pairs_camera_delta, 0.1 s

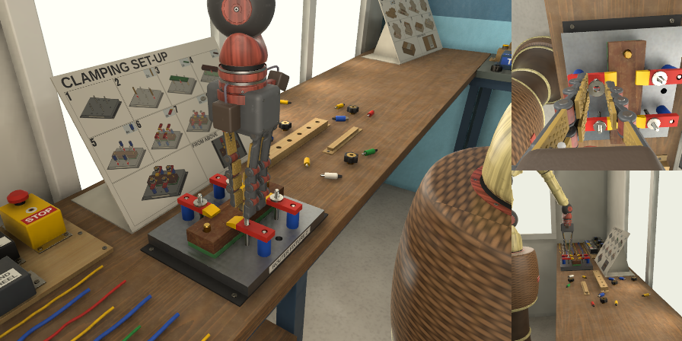R -16 41 629, 0 87 49, -81 -29 52, 22. Base. Camera 460, -1 -87 -49

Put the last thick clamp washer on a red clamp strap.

position x=+0 y=-1 z=+1 grip=-9 | base forward=+0 left=+0 turn_left=+0.0
